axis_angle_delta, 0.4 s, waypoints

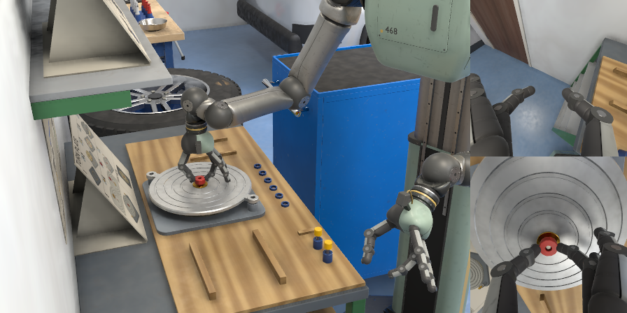R 473 -432 90, 0 -1 -100, -84 54 0, 24, tips 0 -22 144, 23 79 145, 0 20 146, -23 78 145. L 527 244 177, 80 2 -59, 3 -100 0, 44, tips 0 32 145, 23 -103 129, 0 -30 146, -23 -103 129. Base. Camera 1358 812 916, -57 -69 -45, -76 65 -4

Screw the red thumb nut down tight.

right position: 0.1 -0.1 0.1; rotation: 0.00 0.01 -1.00 10.0; gripper: 2.5; thumb: 0.0 -0.1 0.0; index: 0.0 0.0 0.0; middle: 0.0 0.1 0.0; ring: 0.0 0.0 0.0
left position: 0.0 0.0 0.0; gripper: 4.5; thumb: 0.0 0.0 0.0; index: 0.0 0.0 0.0; middle: 0.0 0.0 0.0; ring: 0.0 0.0 0.0
base: 0.0 0.0 0.0
